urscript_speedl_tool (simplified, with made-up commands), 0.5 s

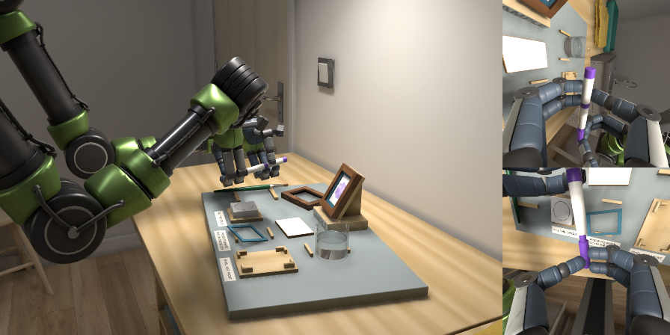R -55 314 912, -2 97 24, 41 22 -89, 3, tips 0 -10 128, 12 10 130, -12 11 131. L 40 301 941, 39 42 -82, 7 -90 -43, 6, tips 0 12 128, 12 -11 130, -12 -11 130. Base. Camera 1310, -1 30 95, 100 2 0

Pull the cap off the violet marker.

right: speedl(in_tool([0.000, 0.000, 0.000, 0.00, 0.00, 0.00]), a=5)
right: rq_move(255)
right: set_thumb([0.000, -0.004, 0.003])
right: set_index([0.000, 0.004, 0.001])
right: set_middle([0.000, 0.002, 0.001])
left: speedl(in_tool([0.000, 0.000, 0.000, 0.00, 0.00, 0.00]), a=5)
left: rq_move(255)
left: set_thumb([0.000, 0.002, 0.002])
left: set_index([0.000, -0.005, 0.004])
left: set_middle([0.000, -0.002, 0.001])
set_base([0.000, 0.000, 0.000])
